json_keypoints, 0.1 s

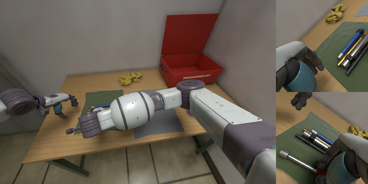R 570 130 823, 4 0 -100, 100 -6 4, 12, tips 22 44 152, 29 76 154, 6 77 154. L 663 309 883, 3 -2 -100, -89 45 -4, 67, tips 21 -14 153, 30 -102 155, 6 -102 155. Base. Head -12 45. Camera 206 -17 1420, 69 -15 -71, -21 -98 0
{"right": {"points": [564.7, 130.2, 943.0, 553.9, 131.2, 822.4, 585.6, 129.4, 823.7], "thumb": [21.9, 44.2, 151.7], "index": [29.3, 75.7, 153.7], "middle": [6.4, 77.0, 153.9]}, "left": {"points": [659.3, 311.4, 1003.4, 624.3, 328.9, 881.8, 702.3, 289.7, 885.1], "thumb": [21.3, -14.2, 153.4], "index": [29.8, -101.8, 154.7], "middle": [5.9, -102.0, 154.6]}, "base": [0.0, 0.0, 0.000], "head": [-0.211, 0.786]}

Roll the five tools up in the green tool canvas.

{"right": {"points": [566.5, 129.4, 956.2, 561.5, 130.0, 835.9, 581.4, 128.9, 836.8], "thumb": [23.8, 60.9, 146.2], "index": [29.0, 63.0, 149.6], "middle": [6.6, 70.5, 151.4]}, "left": {"points": [659.2, 311.4, 1003.5, 624.1, 329.1, 881.9, 702.4, 289.7, 885.3], "thumb": [21.2, -14.8, 153.3], "index": [29.8, -102.1, 154.7], "middle": [5.9, -102.2, 154.6]}}
